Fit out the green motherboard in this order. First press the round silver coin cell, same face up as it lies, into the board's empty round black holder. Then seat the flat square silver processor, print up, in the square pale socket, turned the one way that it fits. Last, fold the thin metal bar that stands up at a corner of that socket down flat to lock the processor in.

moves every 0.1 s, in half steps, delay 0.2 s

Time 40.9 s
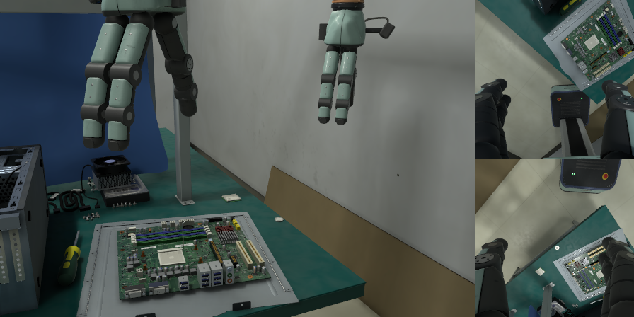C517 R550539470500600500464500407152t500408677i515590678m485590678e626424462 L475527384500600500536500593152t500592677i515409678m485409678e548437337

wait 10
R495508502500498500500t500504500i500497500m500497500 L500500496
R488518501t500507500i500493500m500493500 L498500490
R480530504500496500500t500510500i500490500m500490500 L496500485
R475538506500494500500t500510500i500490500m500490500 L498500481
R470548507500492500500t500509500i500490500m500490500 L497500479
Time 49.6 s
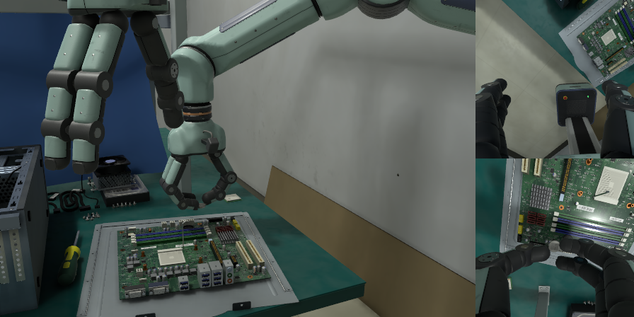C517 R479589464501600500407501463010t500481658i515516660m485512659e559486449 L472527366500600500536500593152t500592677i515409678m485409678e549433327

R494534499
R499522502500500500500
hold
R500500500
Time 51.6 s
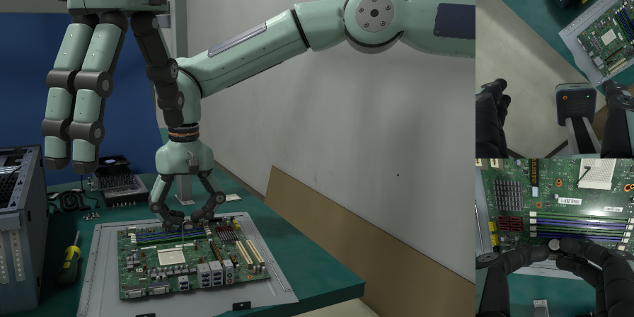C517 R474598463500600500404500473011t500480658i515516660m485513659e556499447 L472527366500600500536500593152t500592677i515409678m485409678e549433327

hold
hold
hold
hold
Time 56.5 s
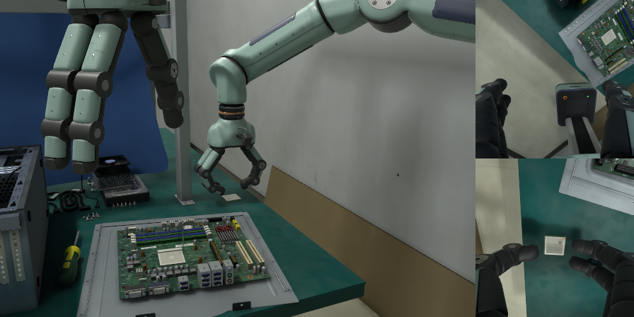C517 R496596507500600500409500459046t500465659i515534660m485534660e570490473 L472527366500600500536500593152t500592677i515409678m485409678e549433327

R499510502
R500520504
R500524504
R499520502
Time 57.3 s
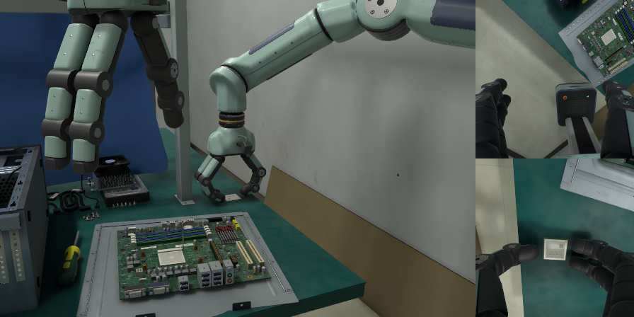C517 R496602508500600500409500459046t500465659i515534660m485534660e569494474 L472527366500600500536500593152t500592677i515409678m485409678e549433327

hold
Rt500502500i500497500m500497500
Rt500504500i500495500m500495500
hold
Rt500505500i500495500m500495500
Rt500505500i500496500m500495500
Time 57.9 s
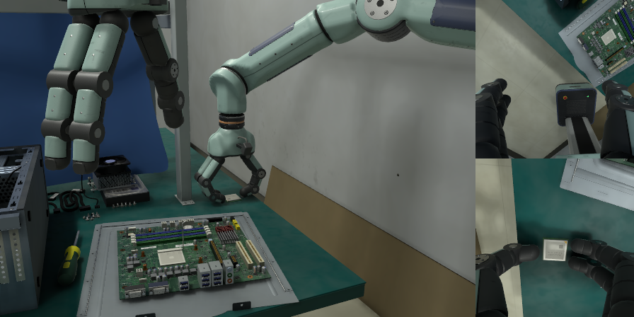C517 R496602508499600500409499459042t500466658i515532660m485531660e569495474 L472527366500600500536500593152t500592677i515409678m485409678e549433327

Ri500496500
Rt500500501i500496500m500499500
Rt500500499i500499500
Rt500501498i500499499m500498499
Rt500502499
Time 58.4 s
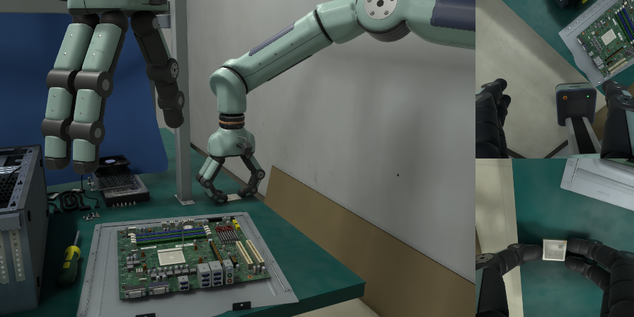C517 R496602508500600500409500459033t500471659i515526660m485527660e569495473 L472527366500600500536500593152t500592677i515409678m485409678e549433327

Rt500503499i500498499m500497499
R500500500
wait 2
R500492500
R500482500
R500468500i500498500
R498460495t500503500i500497500
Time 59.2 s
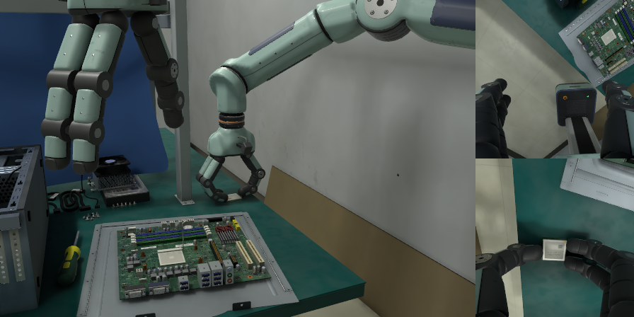C517 R496602508500600500409500459032t500471658i515526659m485526659e569494474 L472527366500600500536500593152t500592677i515409678m485409678e549433327

R492456480500502500500t500504499m500497499
R486462460499504497500t500505498i500496499m500496499
R479470434499504497500
R472476415500504500500m500495499
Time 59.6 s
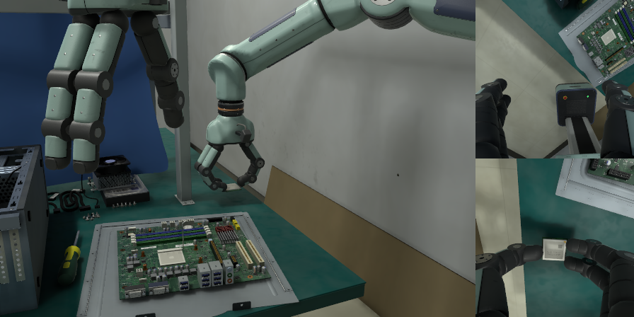C517 R495593505499600500408500460032t500471659i515526660m485526659e570489472 L472527366500600500536500593152t500592677i515409678m485409678e549433327

R469480403500506500500
R468480402500506500500
R466482401500506500500
R467482399500506500500
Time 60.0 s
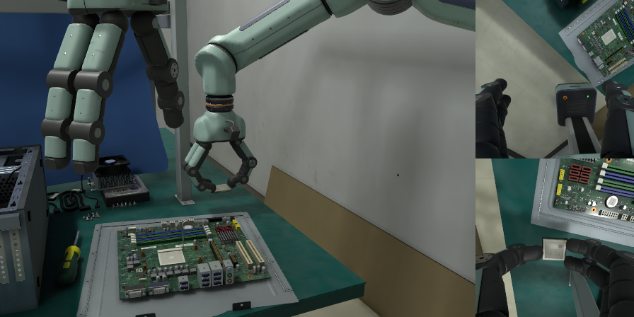C517 R489588487500600500407500463032t500471659i515526660m485525660e567482464 L472527366500600500536500593152t500592677i515409678m485409678e549433327

R467480399
R467480399498504499500
R467482399498506499500
R467482399500506500500
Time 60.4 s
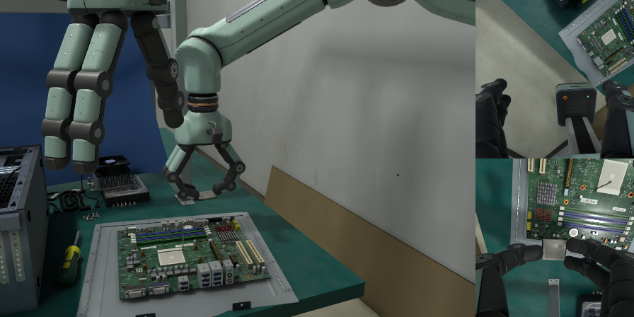C517 R482584466500600500406500467032t500471659i515526660m485525660e563479453 L472527366500600500536500593152t500592677i515409678m485409678e549433327

R466480401499506502500
R469482403499506502500
R471490417500504500500
R477502433500502500500
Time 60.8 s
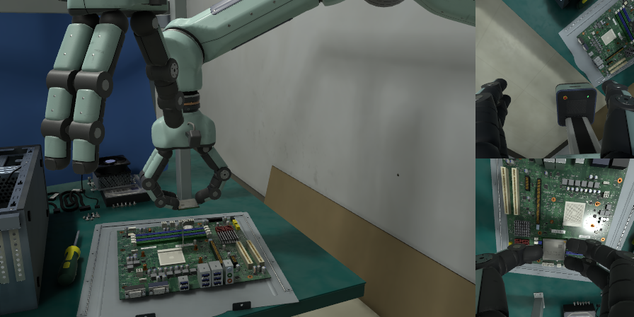C517 R475580444500600500404500471032t500471659i515526660m485525660e559480440 L472527366500600500536500593152t500592677i515409678m485409678e549433327

R484522455500502500500
R492540471
R496556489
R499560497
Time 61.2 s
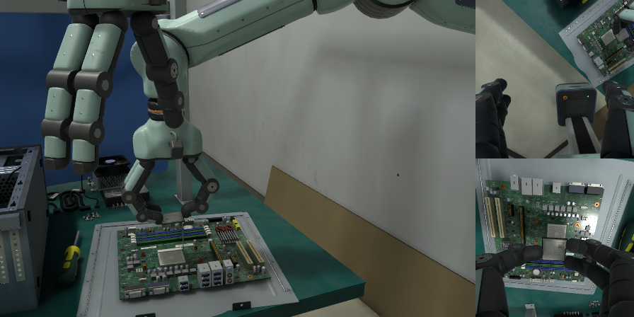C517 R471583432500600500404500473032t500471659i515526660m485525660e556485431 L472527366500600500536500593152t500592677i515409678m485409678e549433327

R500554500
R500540500
R500522500
hold
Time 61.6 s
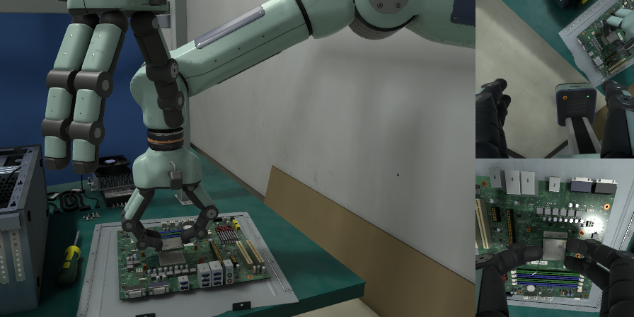C517 R471594431500600500404500473032t500471659i515526660m485525660e554492430 L472527366500600500536500593152t500592677i515409678m485409678e549433327

hold
hold
R500506500500502500500
R497512501
R499514502
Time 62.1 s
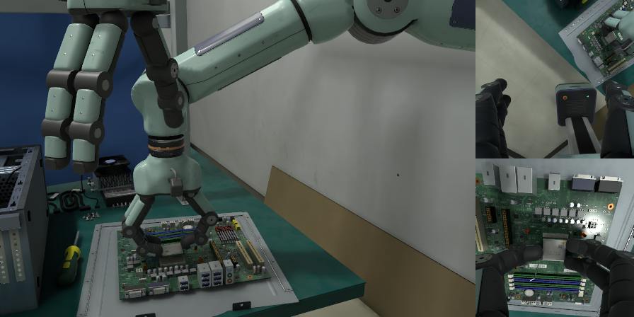C517 R471596431500600500404500473032t500471659i515526660m485525660e553494430 L472527366500600500536500593152t500592677i515409678m485409678e549433327

R499510502
R500508500
R501508498
hold
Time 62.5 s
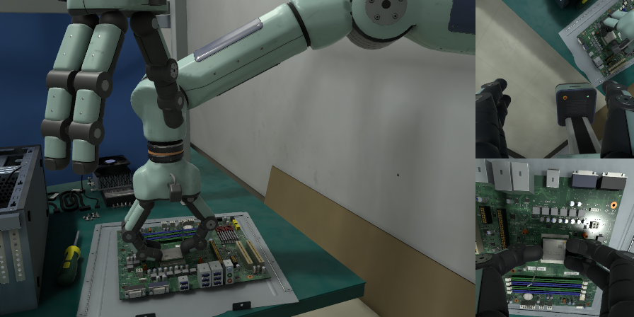C517 R470599431500600500403500474032t500471659i515526660m485525660e553496430 L472527366500600500536500593152t500592677i515409678m485409678e549433327

hold
hold
R502508501
hold
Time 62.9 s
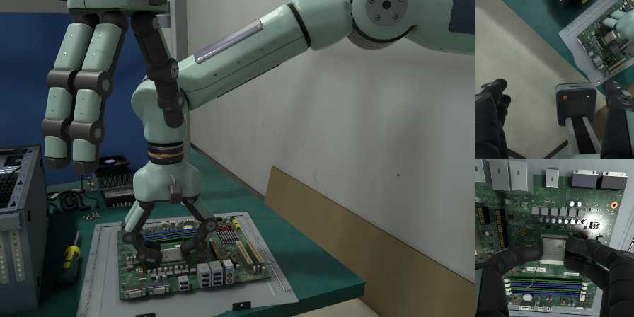C517 R470599431500600500403500474032t500470659i515525660m485525659e553497430 L472527366500600500536500593152t500592677i515409678m485409678e549433327

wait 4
R502510501
hold
R502512501
hold
Ri500496498m500497500
hold
hold
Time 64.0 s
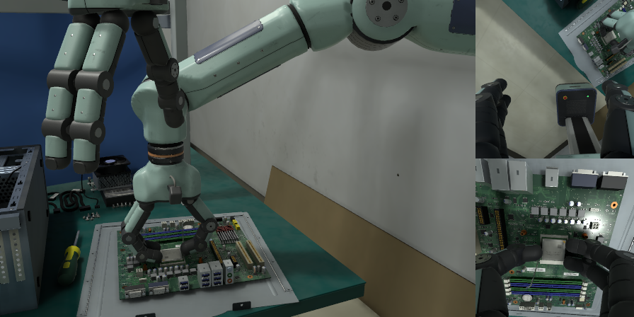C517 R470599431499600500403500474032t500470658i515525660m485525659e553497430 L472527366500600500536500593152t500592677i515409678m485409678e549433327

R502512501
R502514501
hold
hold
R502516501
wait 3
R500500500500500500500
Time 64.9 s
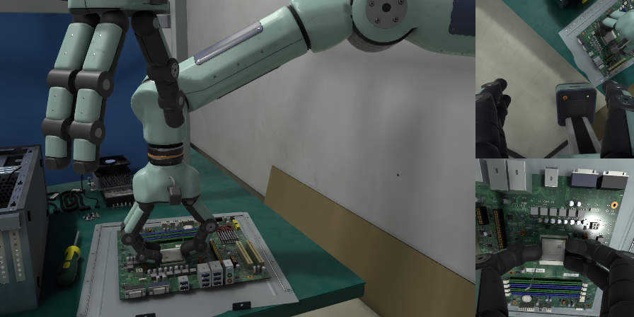C517 R470599431499600500403500474032t500470658i515525659m485525659e553497430 L473527365500600500536500593152t500592677i515409678m485409678e549433327

hold
hold
R500502500
R500500500
hold
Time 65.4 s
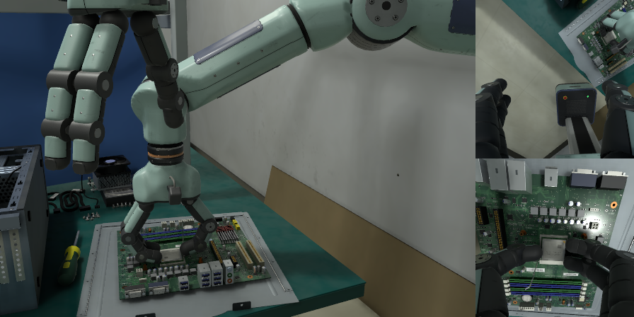C517 R470599431499600501403499474032t500470658i515525660m485525659e553497430 L472527366500600500536500593152t500592677i515409678m485409678e549433327

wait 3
Rt500503499i500498499m500499500
Rt500500499i500499500m500499500
Rt500499500i500501500m500501500
hold
Rt500498500i500502500m500502500
Rt500498500i500502500m500503500
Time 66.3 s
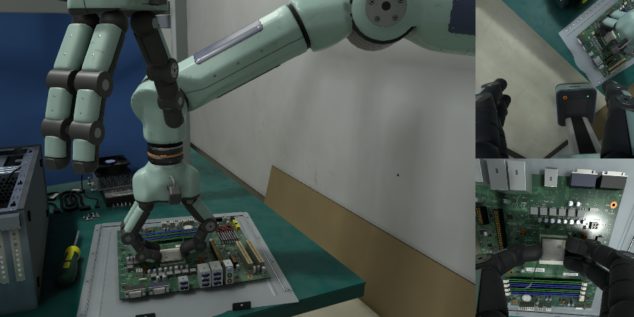C517 R470599431499600500403500474032t500470658i515525660m485525659e553497430 L472527366500600500536500593152t500592677i515409678m485409678e549433327

Rt500495500i500506500m500507500
Rt500495500i500507500m500510501
Rt500497500i500506500m500507500
Rm500503500
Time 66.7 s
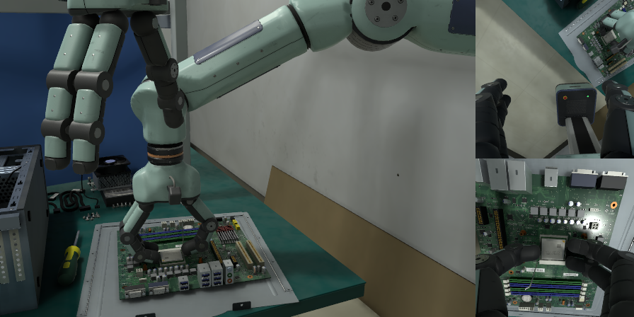C517 R470599431499600500403500474040t500466658i515529660m485529659e553497430 L472527366500600500536500593152t500592677i515409678m485409678e549433327

hold
hold
R502498501
R502494501
R503486504
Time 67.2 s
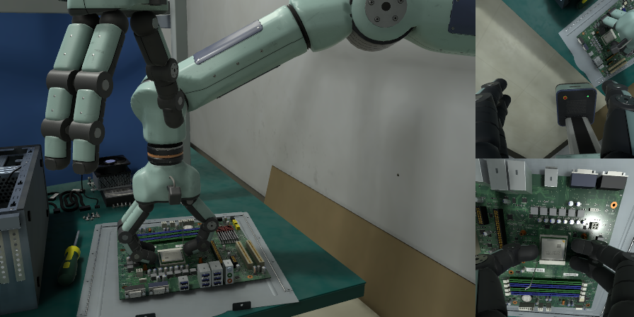C517 R470599431499600500403500474047t500464658i515533660m485534660e553497430 L472527366500600500536500593152t500592677i515409678m485409678e549433327

R505476507498500504500
R507468521497500510500
R509466540494500517500
R503472553494500517500
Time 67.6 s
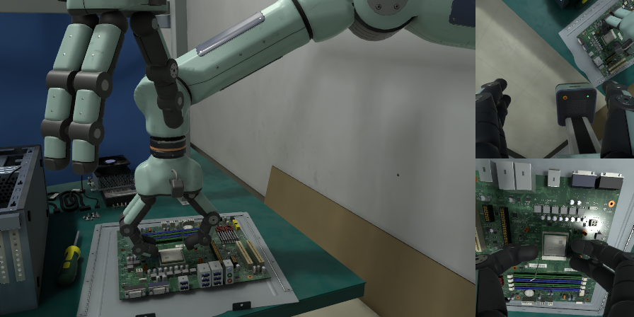C517 R471596432498600500403498474047t500464658i515534660m485534660e554493431 L472527366500600500536500593152t500592677i515409678m485409678e549433327

R493482555
R479494539
R468498516500498500500
R475500492
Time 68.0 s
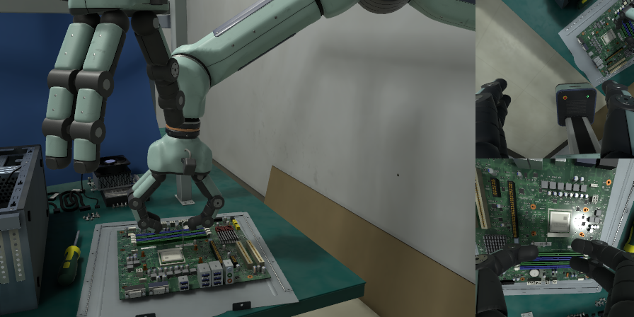C517 R470591442489599497404488474047t500464658i515534660m485534660e558482440 L472527366500600500536500593152t500592677i515409678m485409678e549433327

R490498475
R501496465
R508494461
R512498457
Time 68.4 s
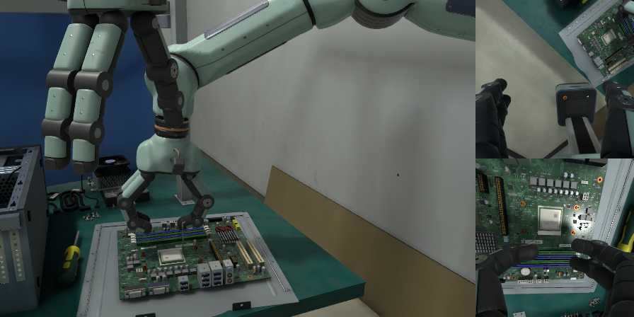C517 R466591440489599497404488473047t500464658i515534660m485534660e556488439 L472527366500600500536500593152t500592677i515409678m485409678e549433327

R514502458
R512510461
R510516465
R510520471
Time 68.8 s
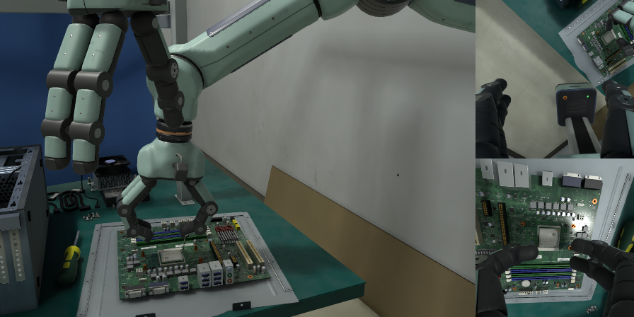C517 R468590431488599497404488473047t500464658i515534660m485534660e557484435 L472527366500600500536500593152t500592677i515409678m485409678e549433327

R508518475
R504518482
R504516487
R503516493
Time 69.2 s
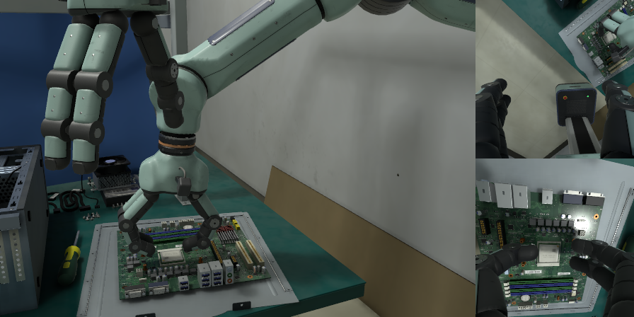C517 R470594425489599497404488473047t500464658i515534660m485534660e556483432 L472527366500600500536500593152t500592677i515409678m485409678e549433327

R502514496
R500514500
R500516500
R500518500t500500501
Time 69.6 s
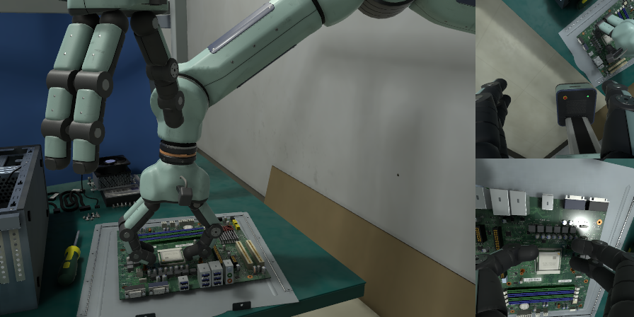C517 R471597424489599497404488473047t500464658i515534660m485534660e556484431 L472527366500600500536500593152t500592677i515409678m485409678e549433327

R500522500
R500520500t500499502
Rt500499503
R500518500t500498504
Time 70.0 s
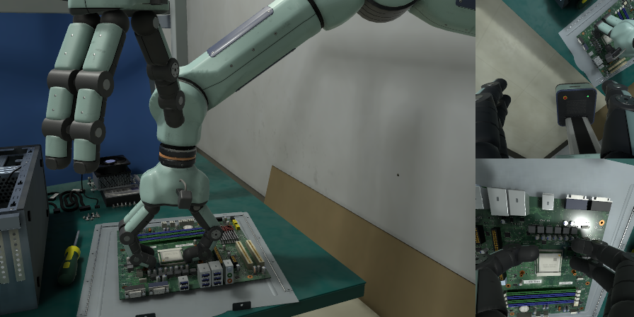C517 R471598424489599497404489473046t500466656i515534660m485534660e555486431 L473527366500600500536500593152t500592677i515409678m485409678e549433327

hold
Rt500498505
R500516500t500497505
R500502500
R500484500
R503458499t500496504
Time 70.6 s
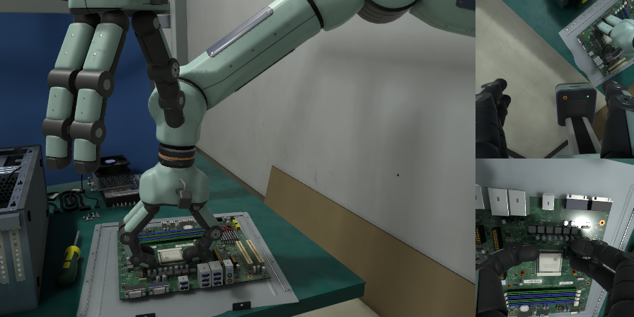C517 R471598424490599497404490473045t500466657i515534660m485534660e555486430 L473527365500600500536500593152t500592677i515409678m485409678e549433327

R507434499500500500500t500498501
R521422499502500496500t500501498
R532420498502500492500t500502497
R540418500503500488500
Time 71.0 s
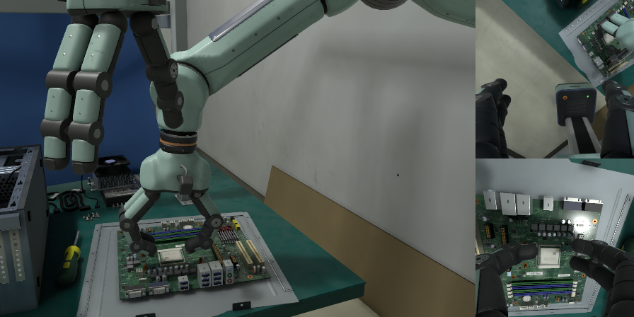C517 R471591424489599497404489473049t500463662i515534660m485534660e557480431 L472527366500600500536500593152t500592677i515409678m485409678e549433327

R545422500504500487500
R537440498503500488500
R525458499503502490500
R513480500
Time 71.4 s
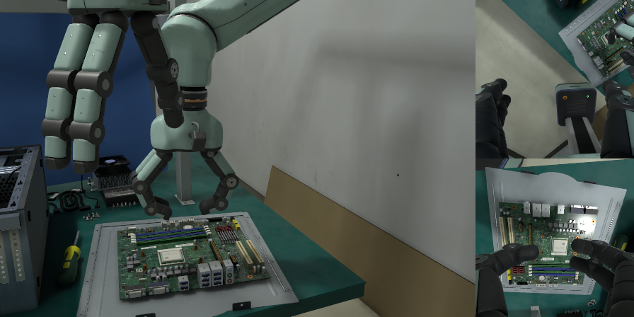C517 R479574424496600499404496473047t500465659i515534660m485534660e563466430 L472527366500600500536500593152t500592677i515409678m485409678e549433327

R504492500499500497500
hold
hold
hold
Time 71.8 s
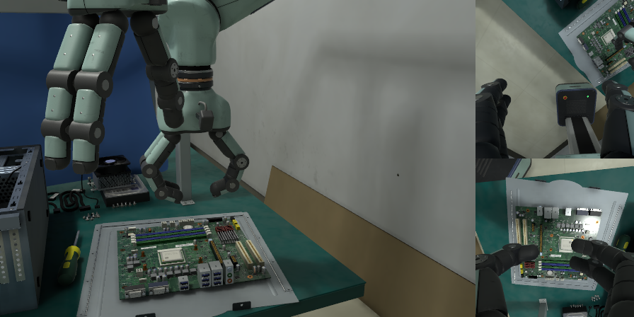C517 R483568424500600500404500474047t500465659i515534660m485534660e564463429 L472527366500600500536500593152t500592677i515409678m485409678e549433327

hold
hold
hold
hold
